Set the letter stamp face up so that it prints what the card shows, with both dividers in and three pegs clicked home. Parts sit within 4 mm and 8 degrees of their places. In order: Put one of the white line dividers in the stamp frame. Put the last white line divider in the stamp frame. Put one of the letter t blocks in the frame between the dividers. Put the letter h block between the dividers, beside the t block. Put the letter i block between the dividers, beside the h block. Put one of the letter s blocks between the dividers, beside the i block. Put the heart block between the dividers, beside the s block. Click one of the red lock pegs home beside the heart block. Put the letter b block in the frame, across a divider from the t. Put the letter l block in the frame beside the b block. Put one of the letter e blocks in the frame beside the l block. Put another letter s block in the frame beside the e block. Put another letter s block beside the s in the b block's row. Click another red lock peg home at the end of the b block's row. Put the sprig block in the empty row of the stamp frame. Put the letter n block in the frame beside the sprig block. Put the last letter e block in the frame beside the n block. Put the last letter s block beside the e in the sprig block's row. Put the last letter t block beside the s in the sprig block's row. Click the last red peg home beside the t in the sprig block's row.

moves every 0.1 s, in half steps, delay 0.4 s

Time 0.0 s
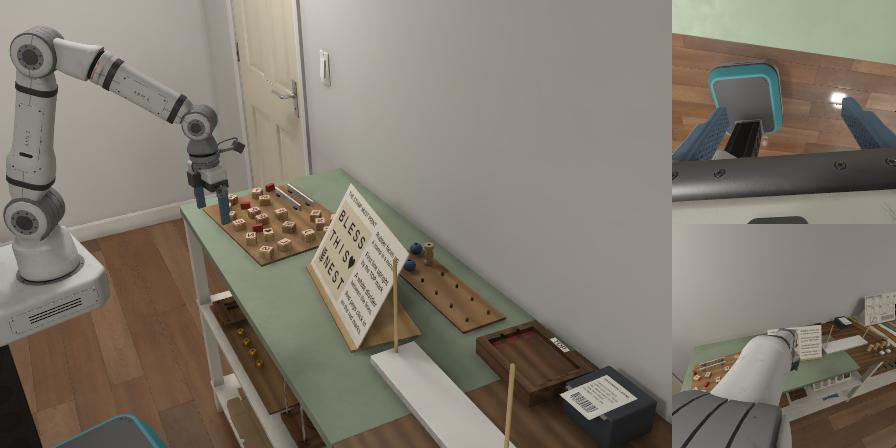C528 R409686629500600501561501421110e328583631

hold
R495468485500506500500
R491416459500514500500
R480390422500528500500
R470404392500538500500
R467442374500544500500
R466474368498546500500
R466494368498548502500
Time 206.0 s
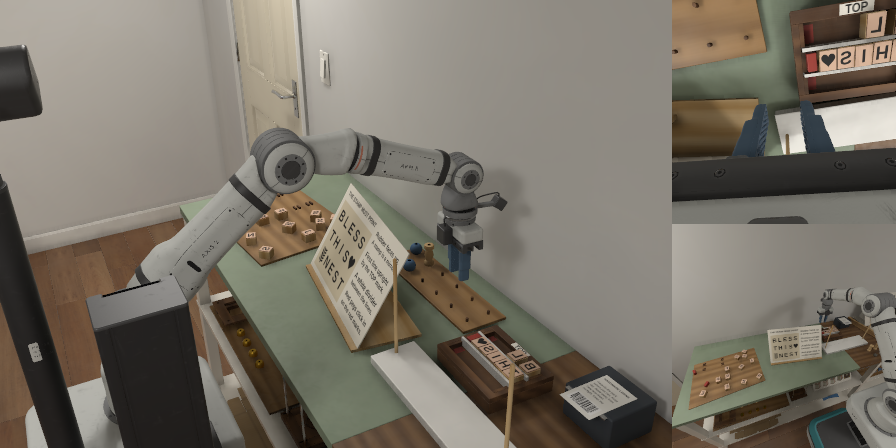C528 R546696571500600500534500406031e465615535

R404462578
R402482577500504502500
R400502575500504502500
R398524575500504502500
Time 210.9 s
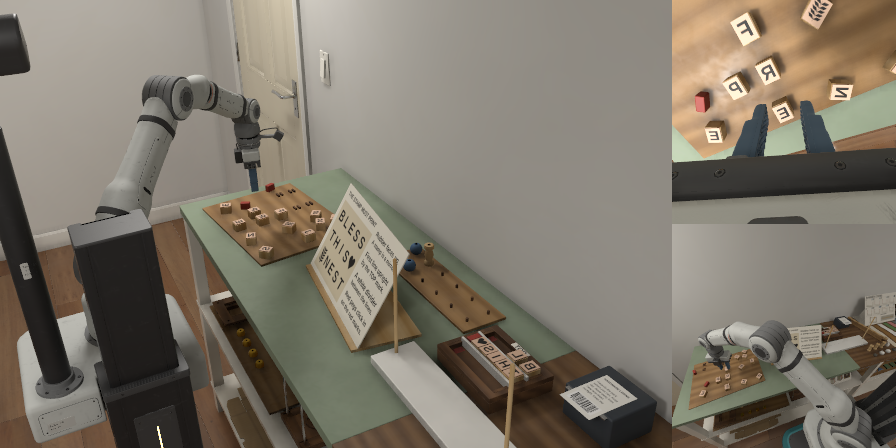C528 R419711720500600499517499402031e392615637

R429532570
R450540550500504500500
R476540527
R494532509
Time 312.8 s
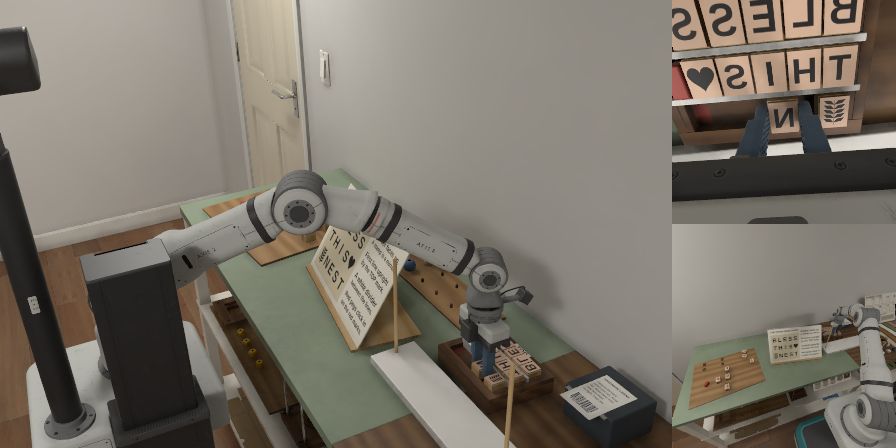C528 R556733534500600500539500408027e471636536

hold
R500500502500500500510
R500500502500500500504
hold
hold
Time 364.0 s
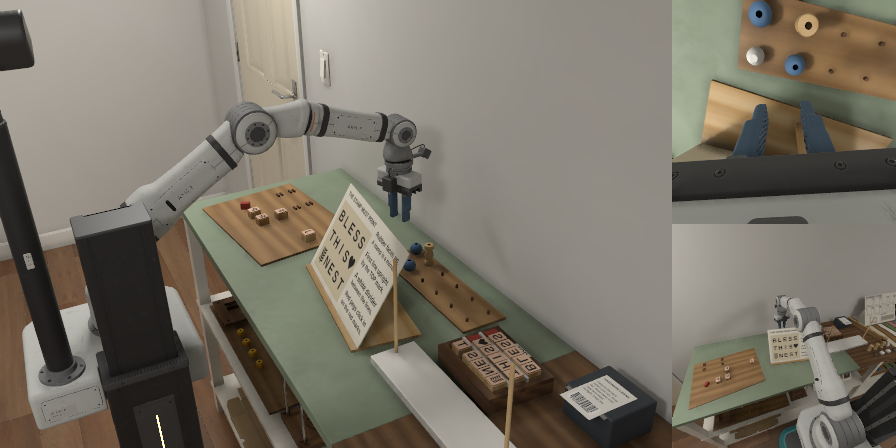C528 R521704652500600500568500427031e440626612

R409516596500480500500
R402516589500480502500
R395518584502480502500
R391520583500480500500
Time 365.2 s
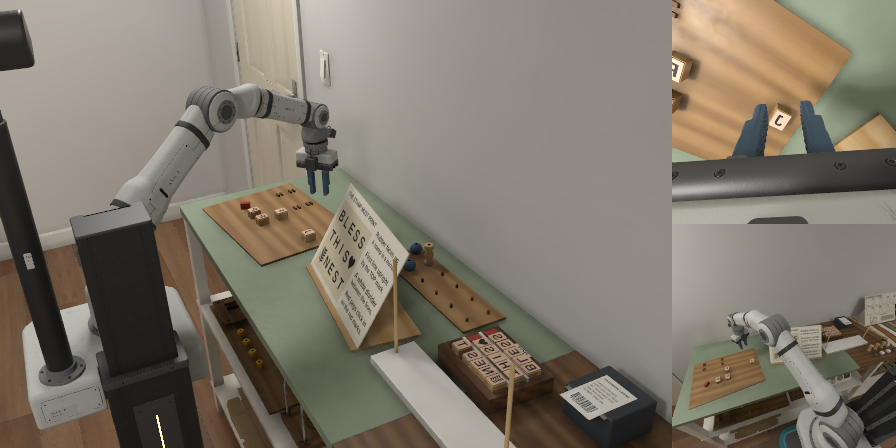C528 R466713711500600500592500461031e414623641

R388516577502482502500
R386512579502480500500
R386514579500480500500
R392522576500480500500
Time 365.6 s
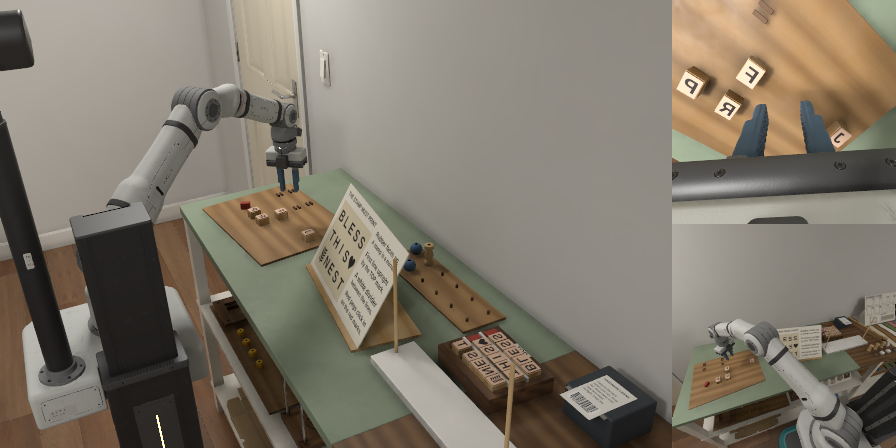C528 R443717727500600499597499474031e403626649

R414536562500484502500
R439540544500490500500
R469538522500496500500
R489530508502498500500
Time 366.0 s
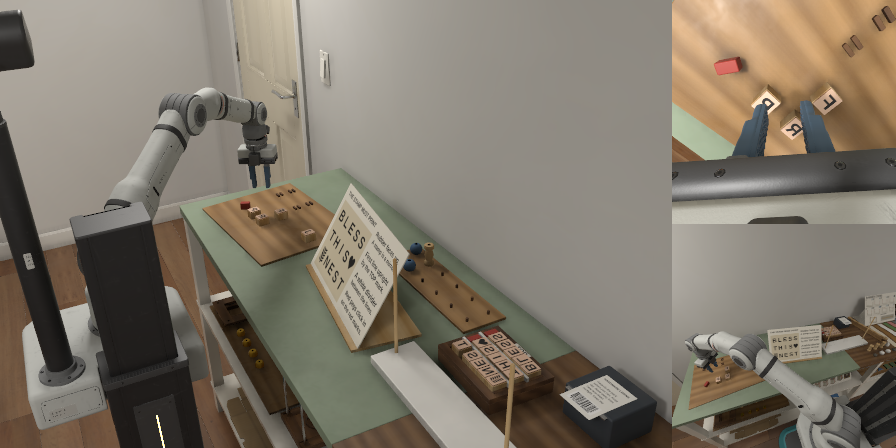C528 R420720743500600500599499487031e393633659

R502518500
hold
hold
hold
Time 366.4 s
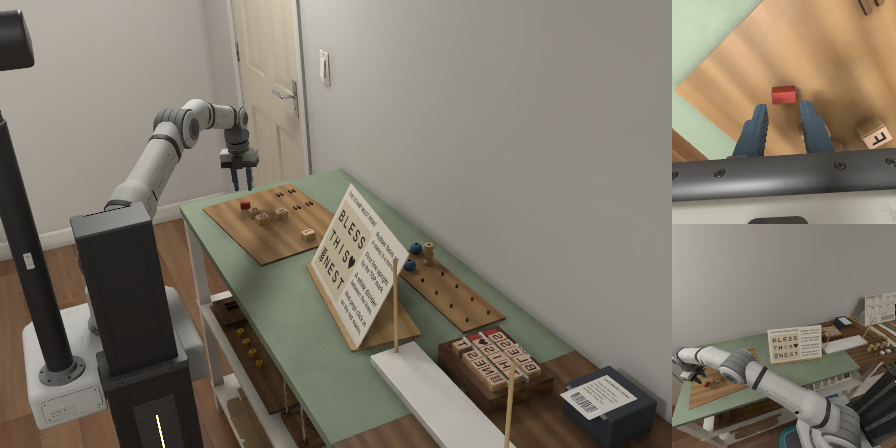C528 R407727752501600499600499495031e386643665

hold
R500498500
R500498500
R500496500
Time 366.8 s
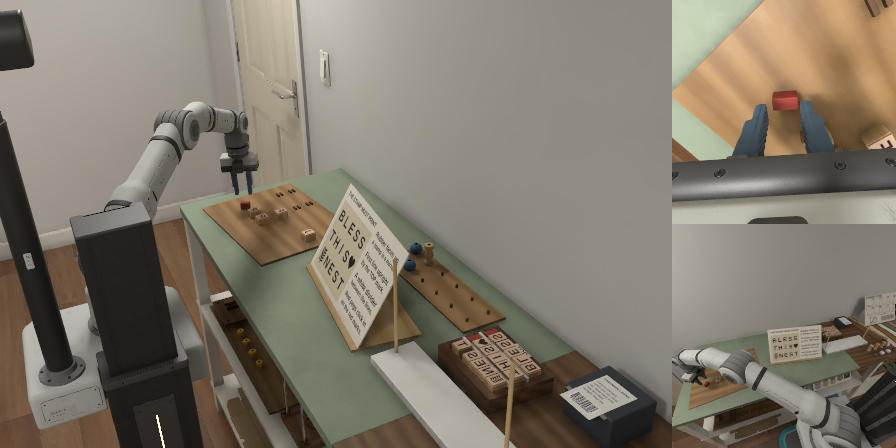C528 R407730752500600500600500496031e386644666

hold
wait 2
R502514498500502500507
R501528496
R501536496
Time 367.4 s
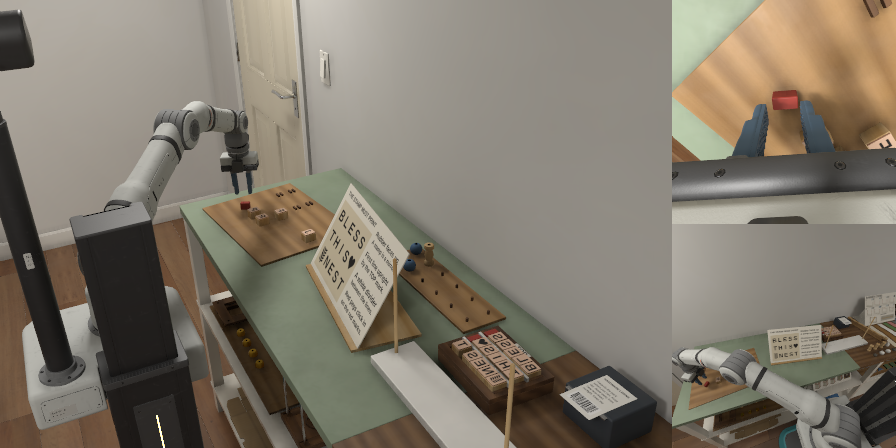C528 R407729752500600500600500496031e386644665

R502532498
R502528500
R502524500
R500514500
hold
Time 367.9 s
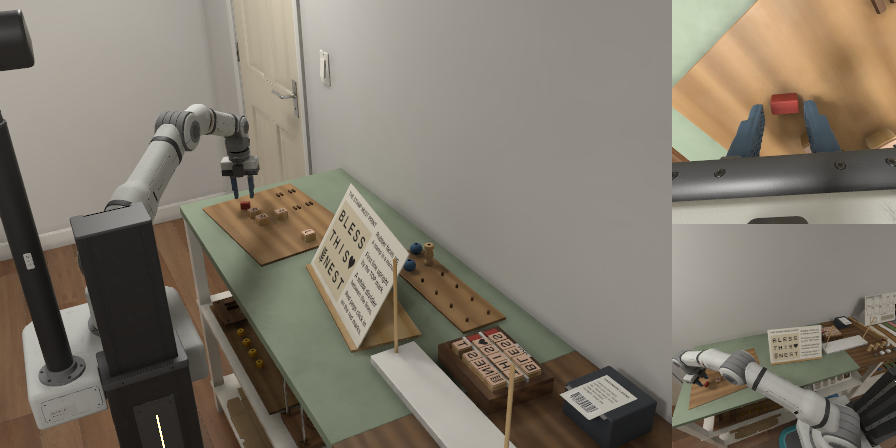C528 R407733752500600500600500495038e387645666

hold
R500500500500502502462
hold
R500500500500500500500
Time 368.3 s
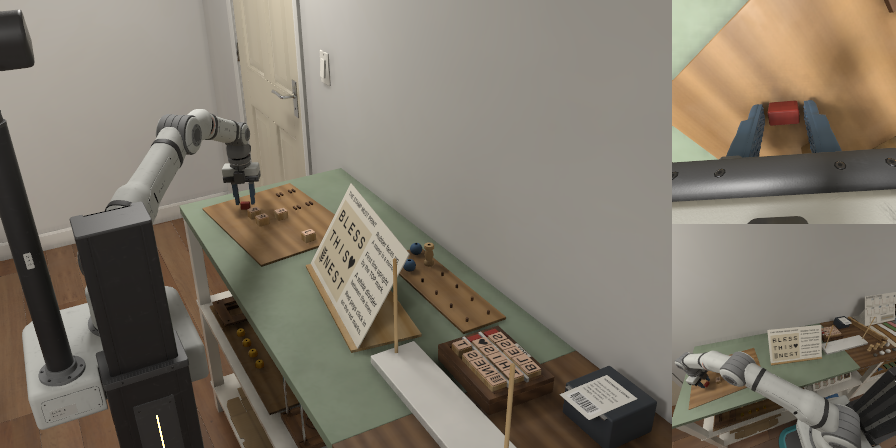C528 R407738752500600500600500495038e387647667

R500498500
hold
hold
R500498498
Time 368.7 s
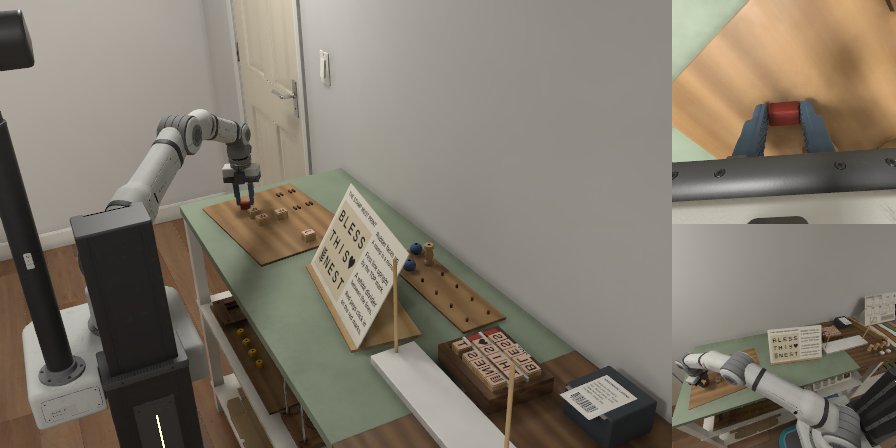C528 R407738752500600500600500494030e387648667

R500488498
R500472500
R500456500
R504444497
R524438486
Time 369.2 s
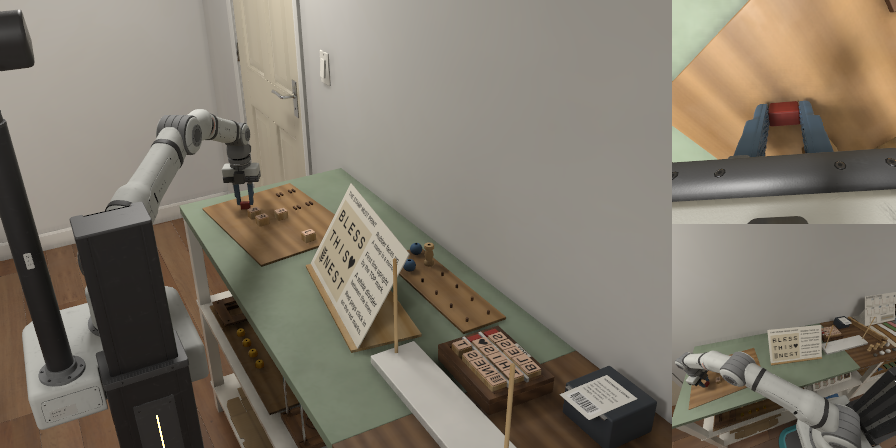C528 R407738752500600500600500494029e387647667

R550438473500498500500
R583448455498494500500
R603460441498492500500
R616476430500492500500
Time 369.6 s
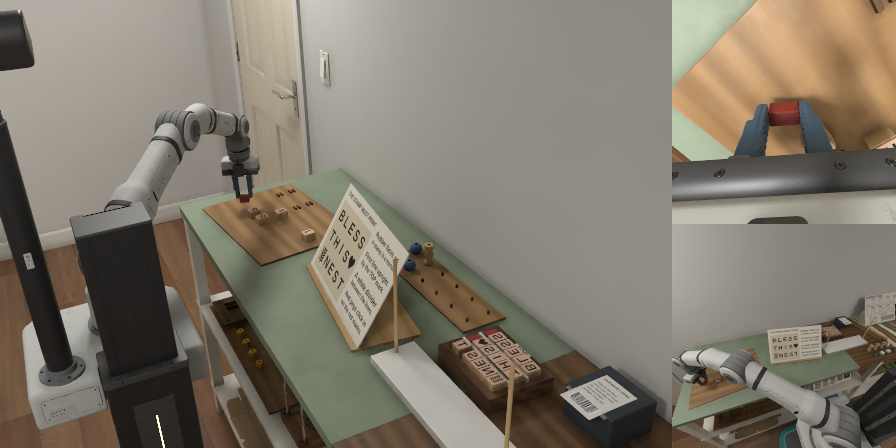C528 R407732752500600500600500494029e387643665

R615484428500492500500
R615486428500492500500
R616484432498492500500
R616480430498492500500
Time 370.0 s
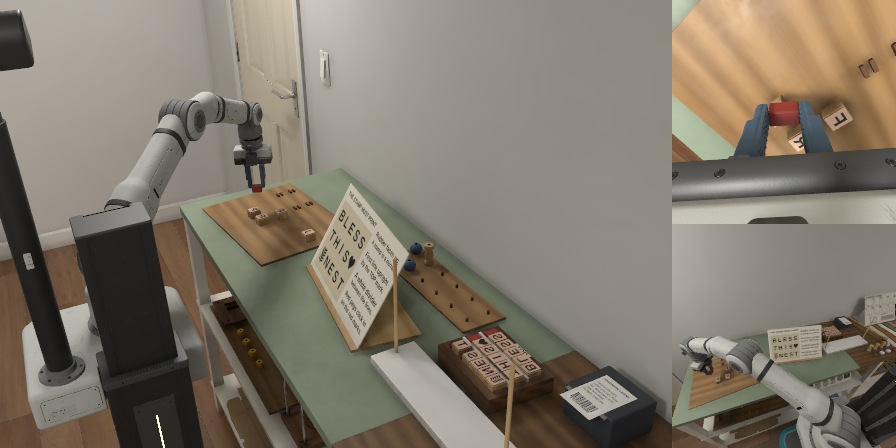C528 R422720744500600500600500498029e394635659

R616476430500492498500
R613474429500492498500
R613472427500492500500
R612472425500494500500
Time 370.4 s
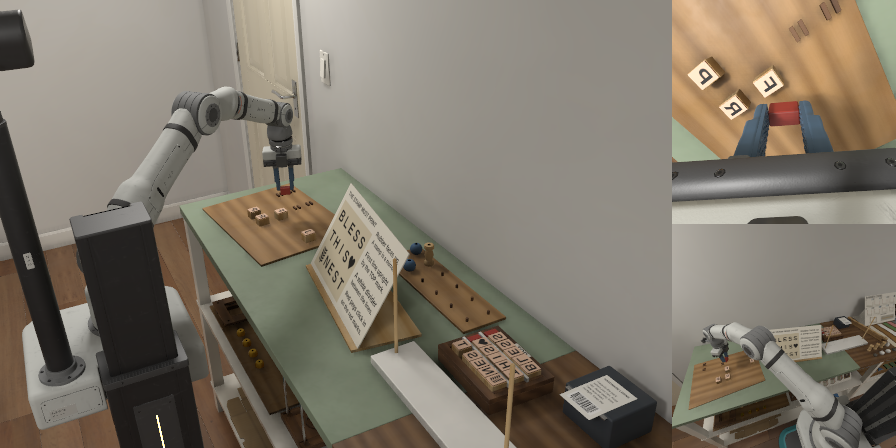C528 R445717729499600500600501503029e405629651

R610472423500494500500
R608474422498492498500
R608476422498492498500
R607478420500492500500
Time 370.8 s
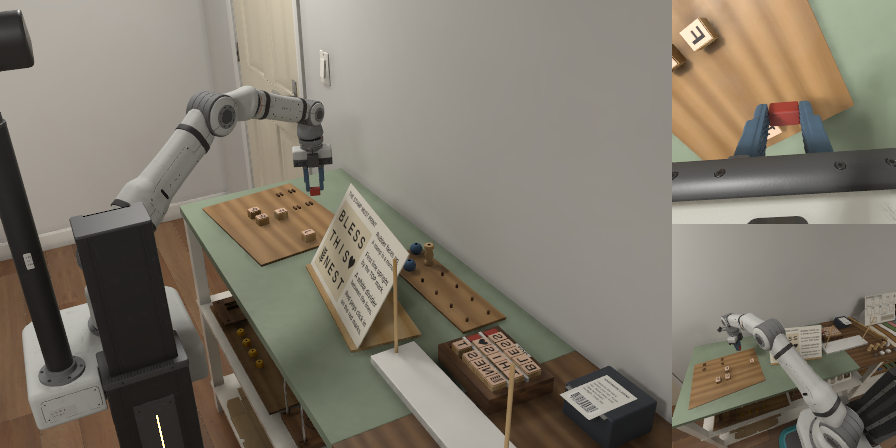C528 R468712715500600500600500509029e416627643

R605480416500492500500
R600484411500492500500
R593486406500492498500
R583488398500492500500
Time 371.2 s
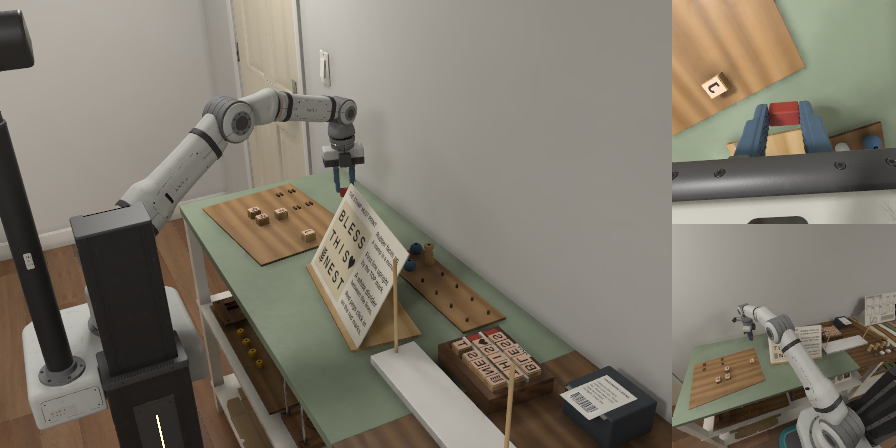C528 R490707699500600500599500514029e426629635

R574488393500494500500
R557490410500494500500
R537494434
R516496467498498498500
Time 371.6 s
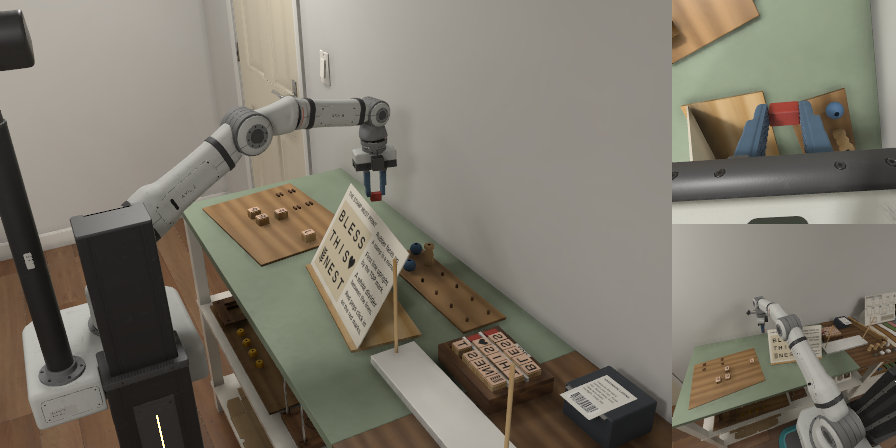C528 R511703682500600500598500520029e437634627

hold
hold
hold
hold
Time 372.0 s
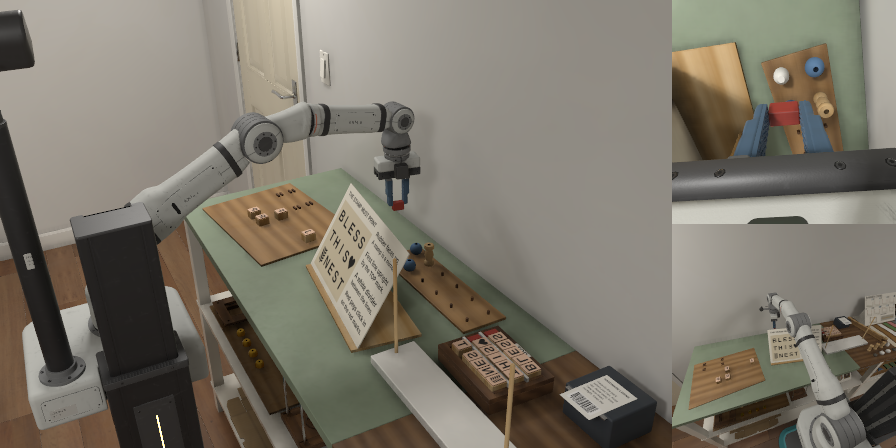C528 R523701664499600501597501524029e442634618

hold
hold
R500502500
hold
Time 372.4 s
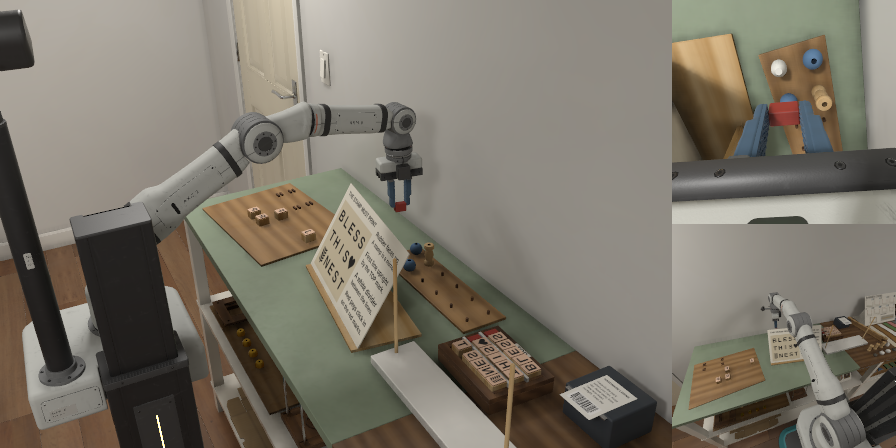C528 R523701662500600500597500524029e443634617

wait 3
B495500500
B486500500
B475500500
B466500500
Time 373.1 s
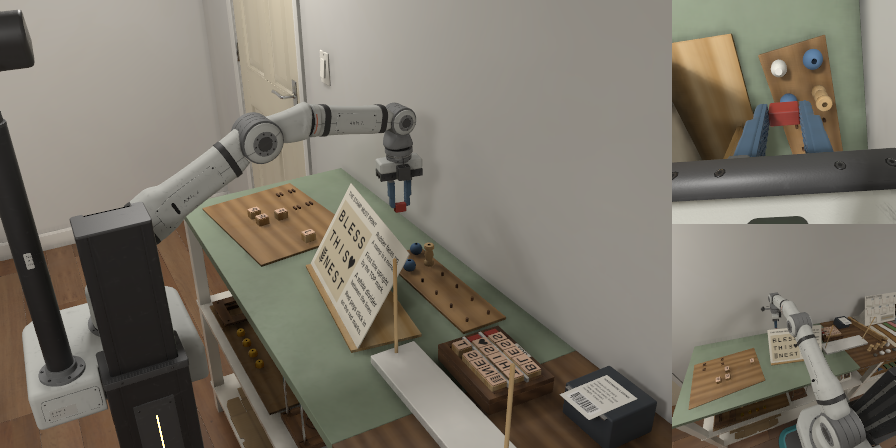C528 R523701662500600500597500524029e443634617

R500500498 B458500500
B453500499
B449500499
B448500499
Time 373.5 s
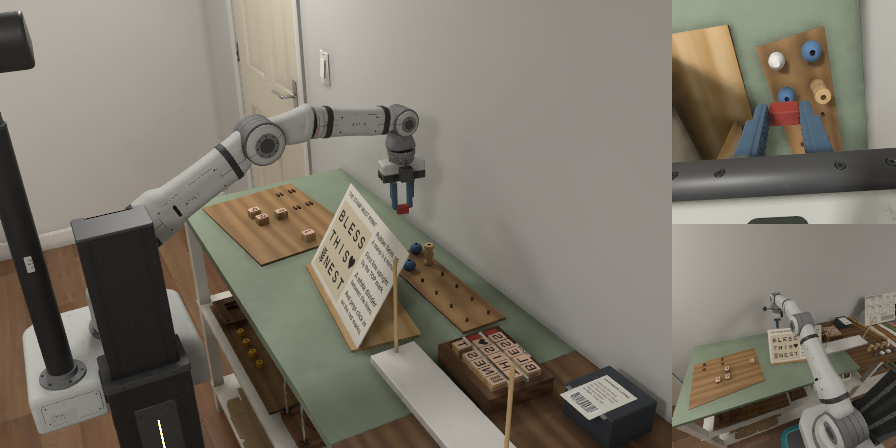C528 R526701657500600499597500524029e445634612

B450500499
B455500499
B461500499
B469500499
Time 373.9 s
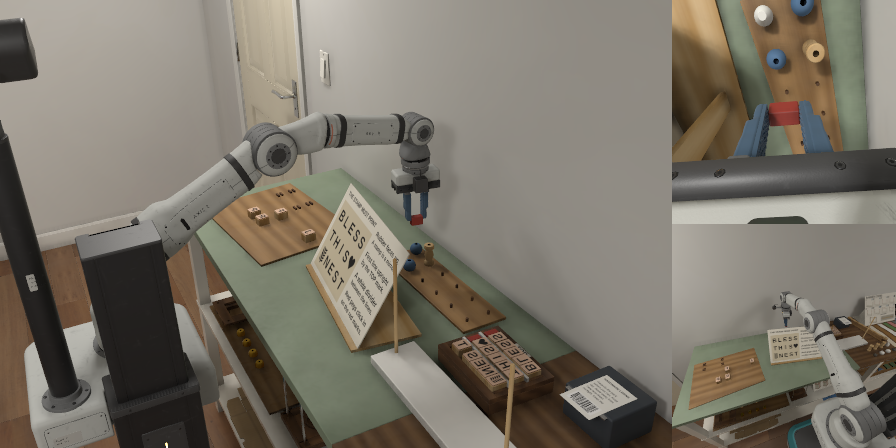C528 R533702641500600500597500524029e452634596

B480500499
B490500499
hold
hold
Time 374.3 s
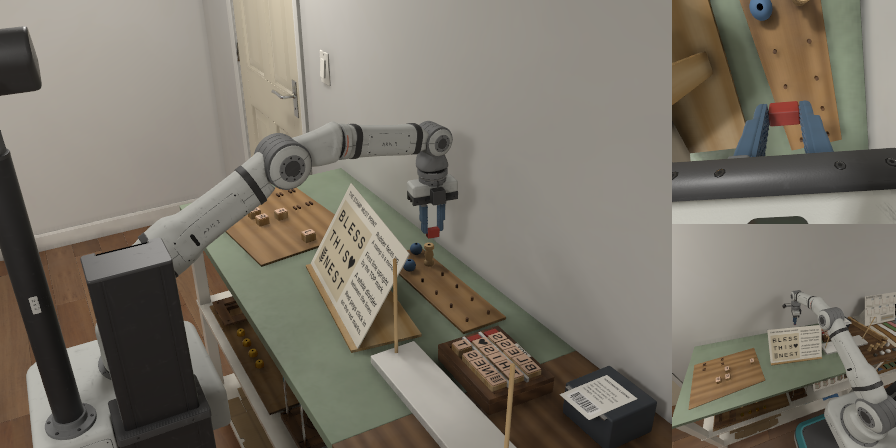C528 R541701624500600500597500524029e460634579

hold
R508508474500498500500 B500500500
R517516446500496500500
R524526408500494500500
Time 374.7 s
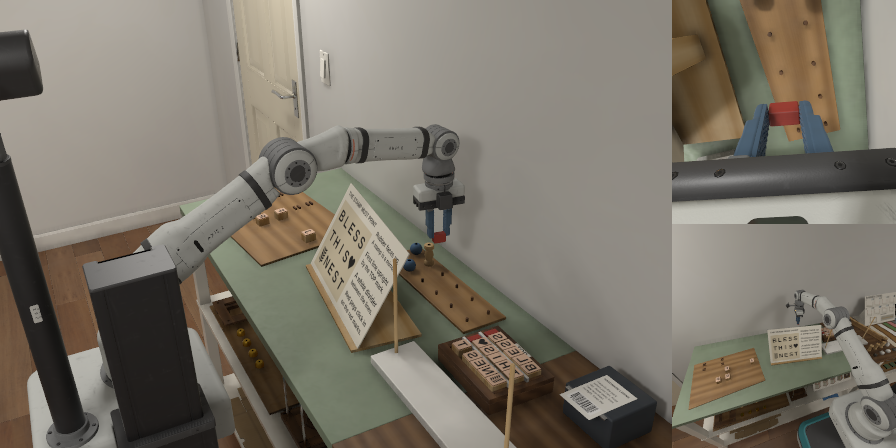C528 R543702619500600500597500524029e463634574

R524534386500494500500
R520540374500492500500
R519540371500492500500
R516540373500492500500
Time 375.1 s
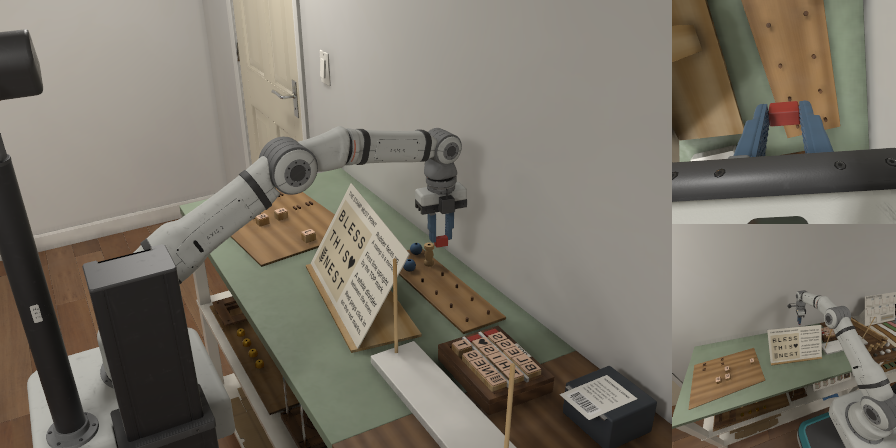C528 R545703614500600500597500526029e463633572

R508540375500492500500
R496540377498492500500
R487536382498492498500
R475532407500492500500
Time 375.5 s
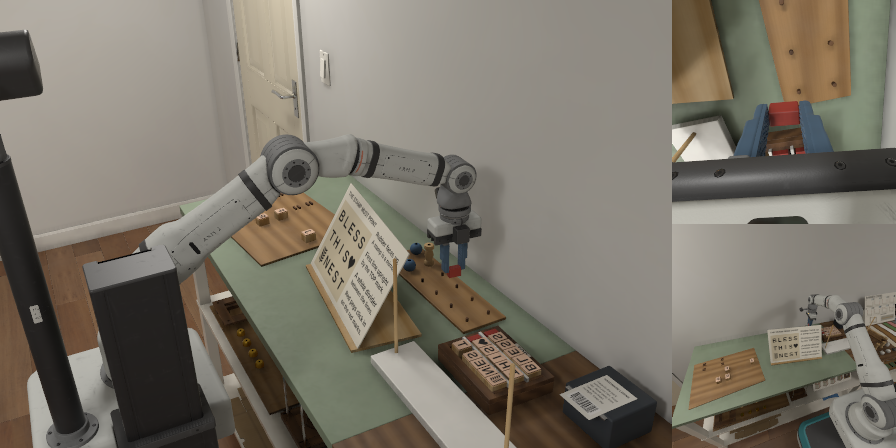C528 R549711590500600500595500531029e465627560

R470528436
R476528470
R490528490498500500500
R500518500
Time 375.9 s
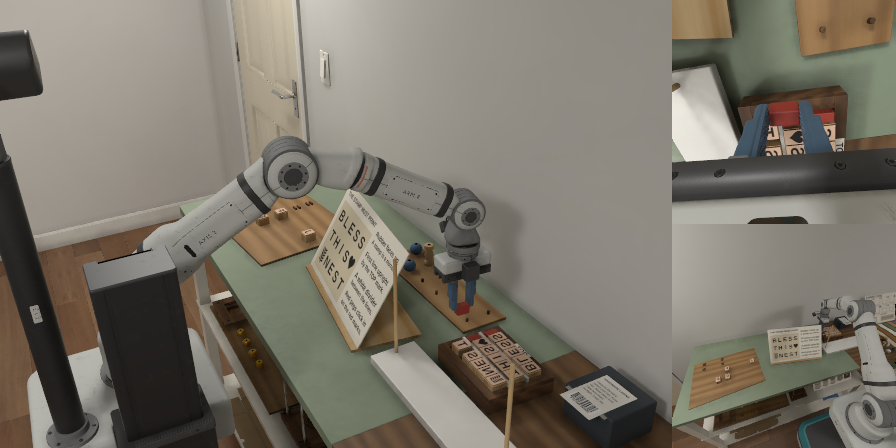C528 R549719565500600500593500536029e466623548

R500508502
hold
hold
hold
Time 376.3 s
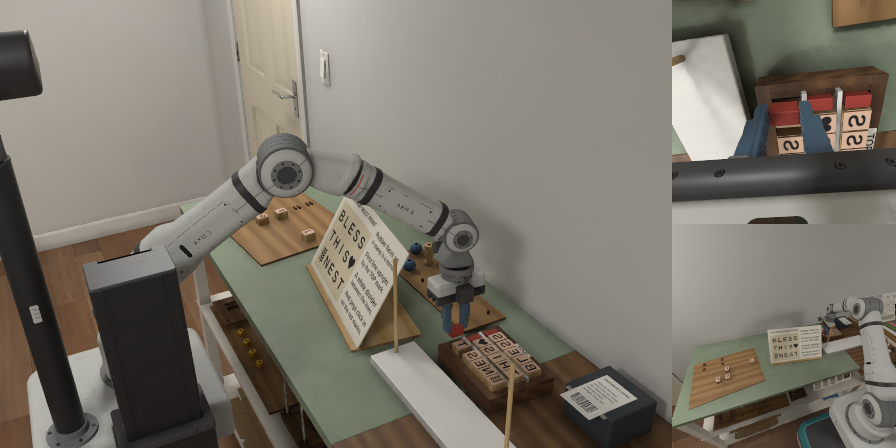C528 R545725557500600500593500538029e465621544

R500500502
R499500506500498500500
R498504511
R499508506
R500510502
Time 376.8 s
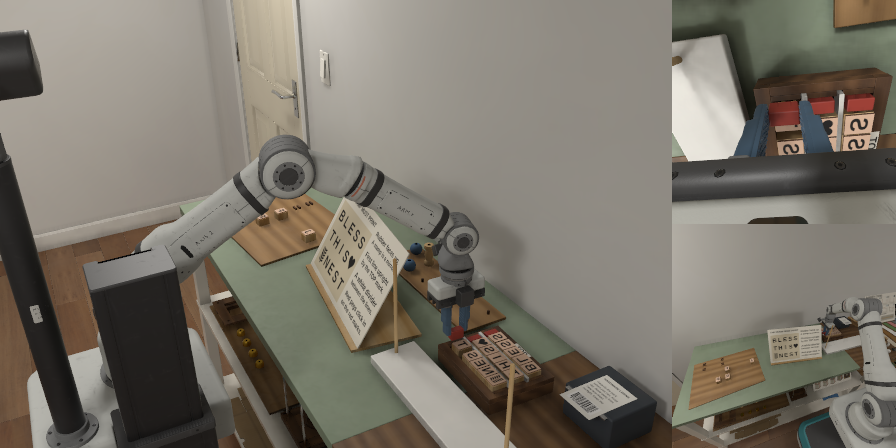C528 R545726557500600500593500538029e465622544

R500512498
R500512498
R501512496
R503508493
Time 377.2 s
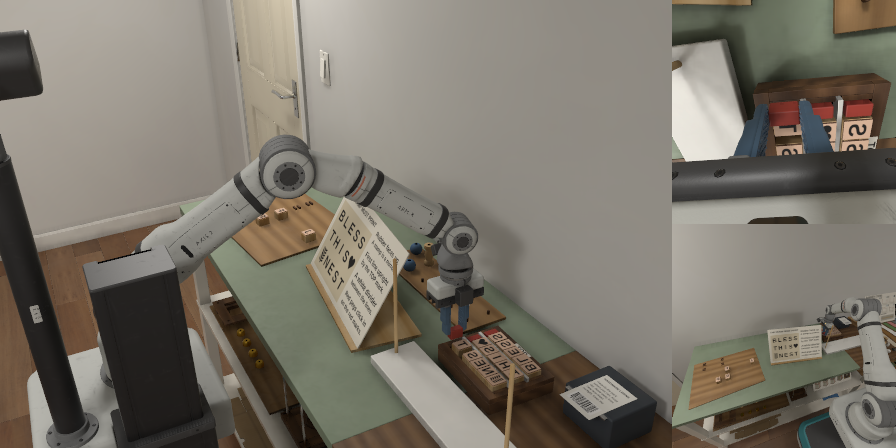C528 R545727558500600500592500539029e465622545

R504504491
R504500489
R504500489
R504500489
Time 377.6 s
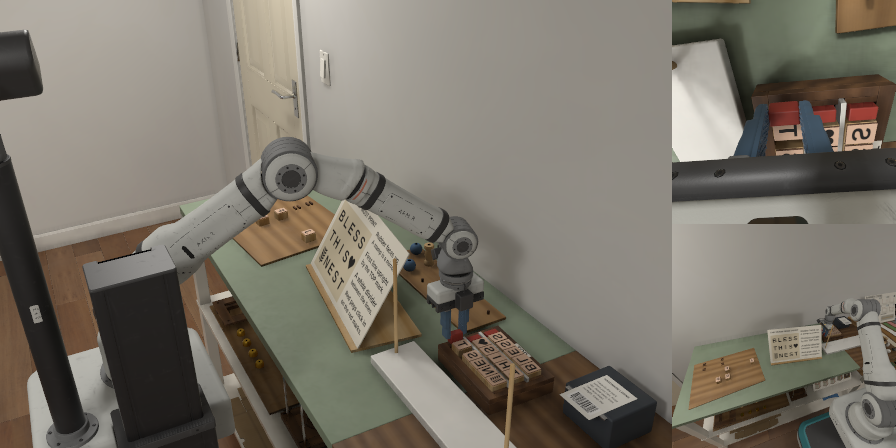C528 R545729558500600500592500539029e466623545

R504500491
hold
R500502500
R498506502
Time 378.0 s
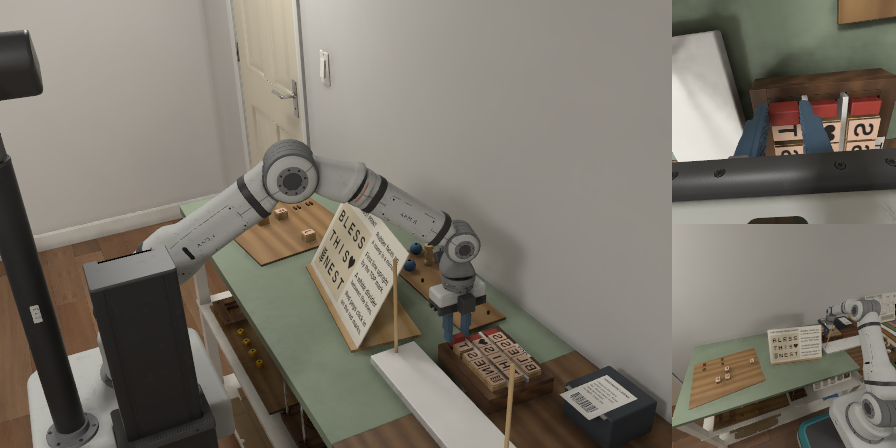C528 R546730556500600500592500539029e467624544

R498510502
R500510500
hold
hold
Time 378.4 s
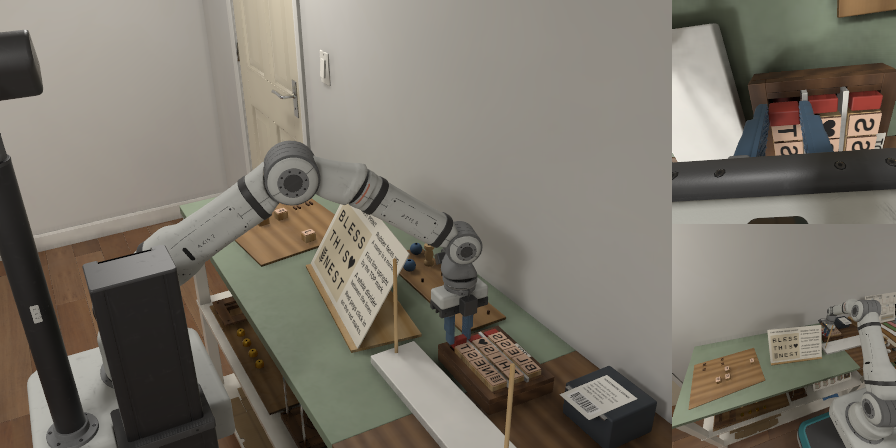C528 R546730555500600500592500539029e467624543

hold
R500500500500500498510
R500500500500500500505
R500500500500500500500
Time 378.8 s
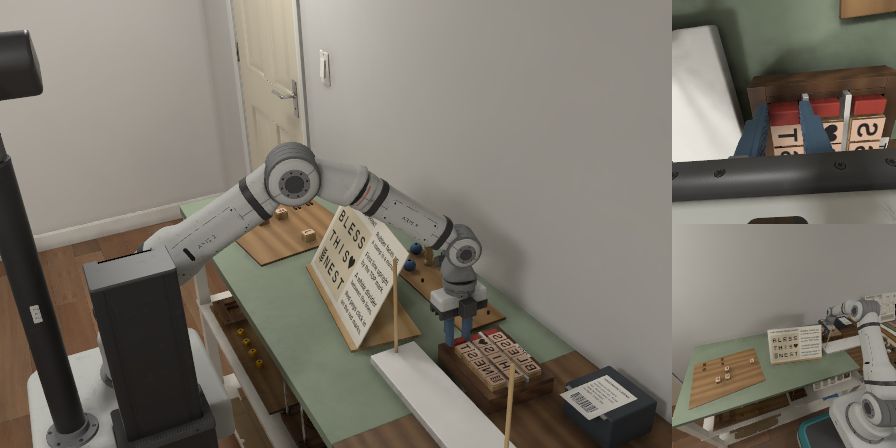C528 R546732555500600500592500539029e467625543

hold
R502496502
R502490502
R502486502
hold
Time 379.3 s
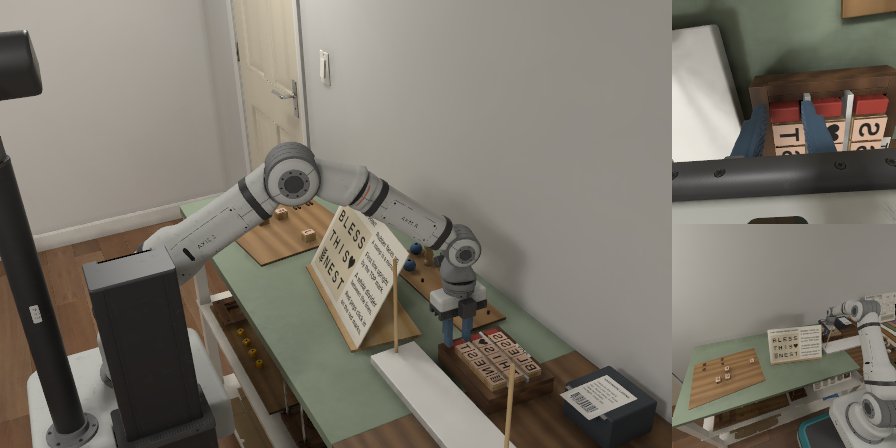C528 R546731555500600500592500539033e467625543

R500496500
hold
hold
R500500500500500500466
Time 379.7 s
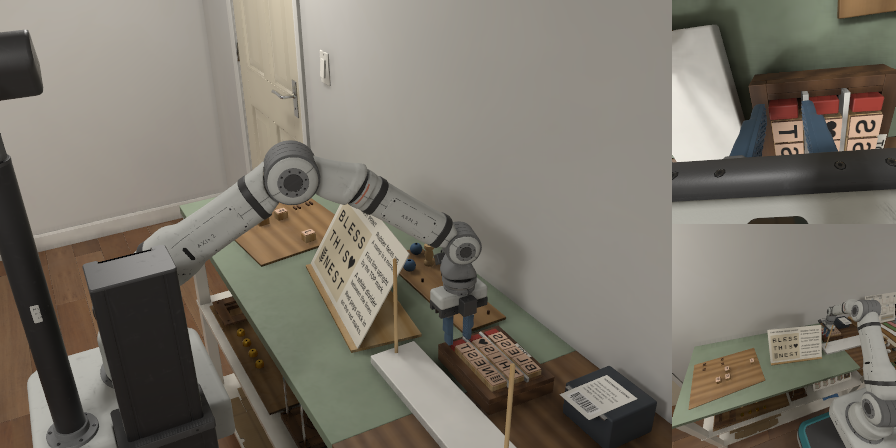C528 R546730555500600500592500539034e467624543

R500500500
hold
hold
hold
hold
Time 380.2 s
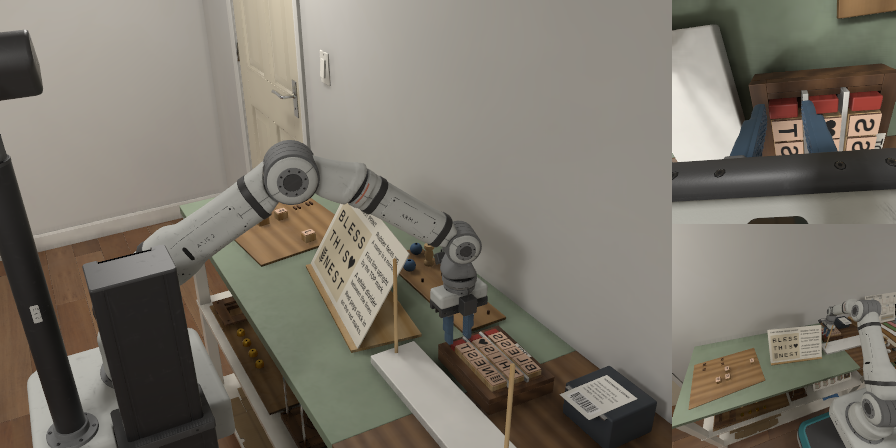C528 R546730555500600500592500539034e467624543

hold
R500504502
R500508502
R500512502
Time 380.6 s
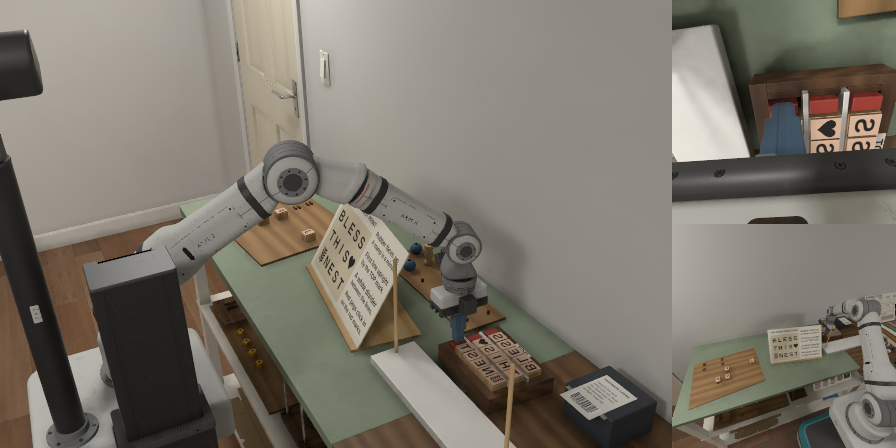C528 R546730555500600500592500539000e467624543

R500514500
R500516500
R500522500
hold
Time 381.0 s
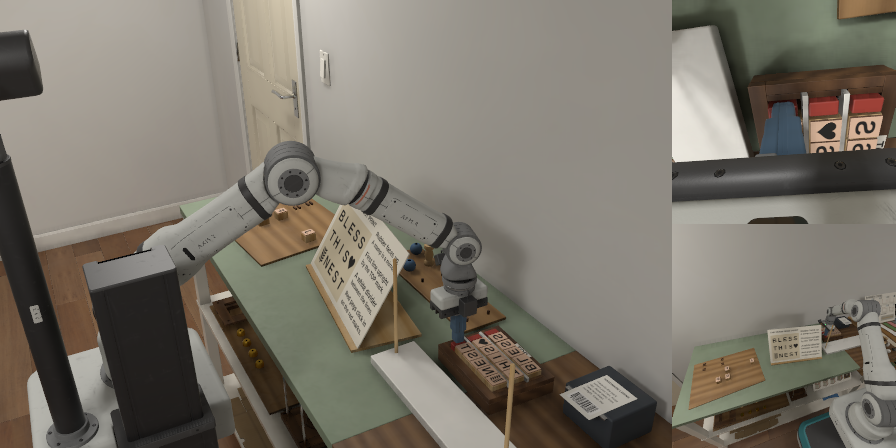C528 R546731555500600500592500539000e467625543

hold
R500526500
R500530500
R500532500
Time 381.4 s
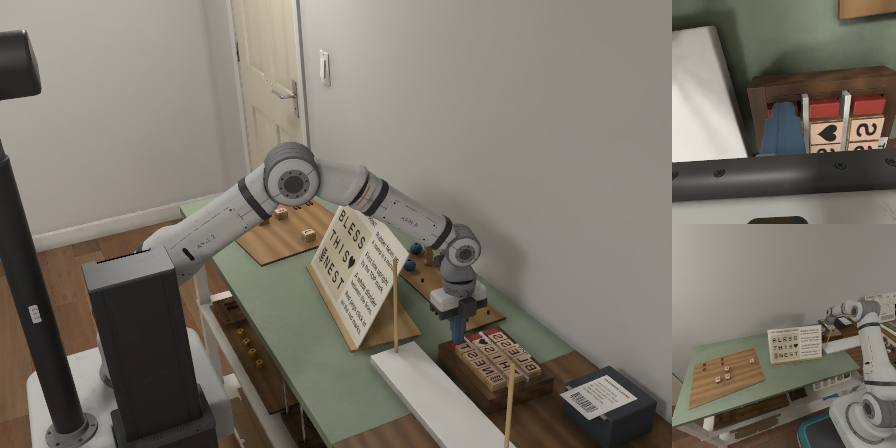C528 R546731555501600500592500539000e468625543

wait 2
R500494500
R500464500
R500458500
R498472498
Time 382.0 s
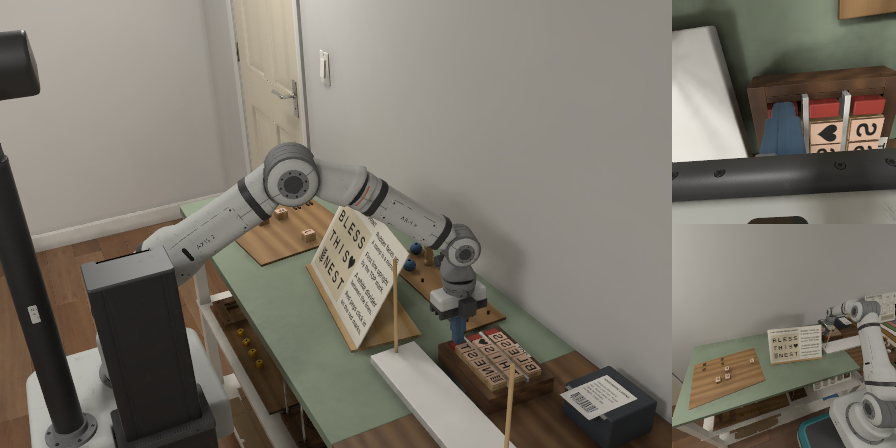C528 R546731555501600500592499539000e468625543

hold
hold
hold
R498502500501500496535
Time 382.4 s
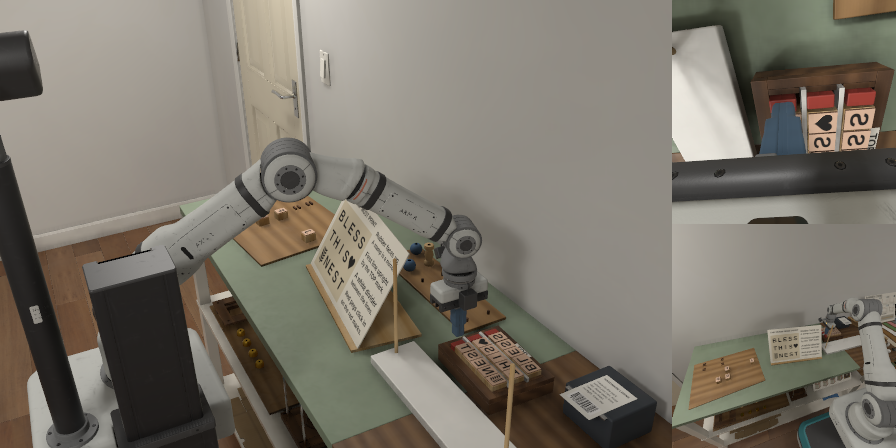C528 R546726555500600500592500539000e466623543

R498504498504500491500
R497506496506500487500
R497508496507500484500
R498512498505500485500
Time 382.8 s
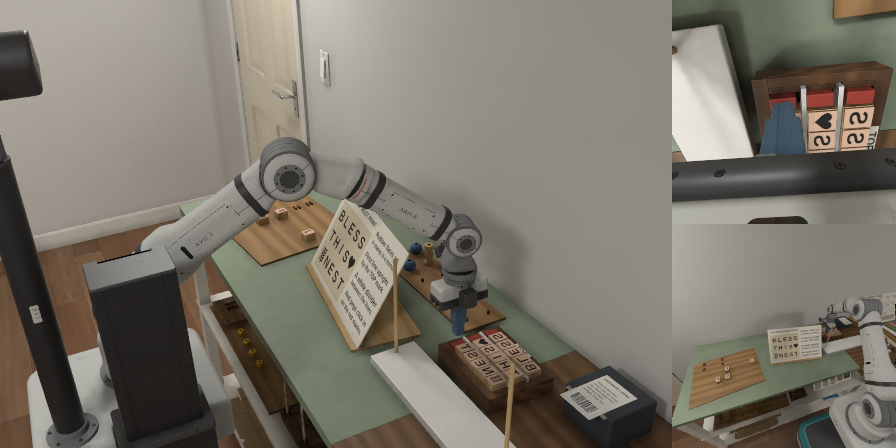C528 R546726555500600500592500539000e466622543

R498512498506500487500
R500512498
R502514500
R502514502
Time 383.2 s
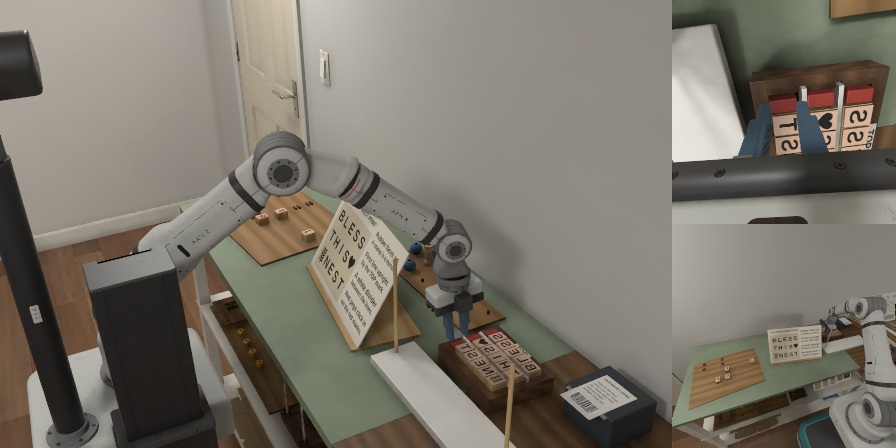C528 R546728554509599504592490538028e463619542

R500510502
hold
hold
hold
